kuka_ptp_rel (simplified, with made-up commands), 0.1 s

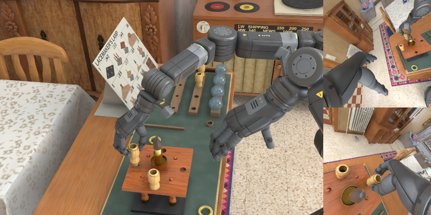R joints 94 12 -92 61 77 -58 32, 641 0 206, -1 2 -100, 93 38 -1, 25, tips 15 25 124, 24 65 126, 6 65 125, -10 43 56, -22 42 51. L joints 115 59 -67 117 90 -104 57, 380 247 432, 0 0 -100, -100 0 0, 96, tips 15 12 123, 21 -106 124, 4 -106 125, -13 -107 122, -28 -104 102. Torso joints 364. Base. Camera 545 818 994, 0 -79 -61, -100 4 -6

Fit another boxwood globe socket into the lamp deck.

R: PTP_REL {A1 -0.09, A2 0.12, A3 0.09, A4 0.08, A5 0.06, A6 0.10, A7 -0.01}
R: GRIP(10.5)
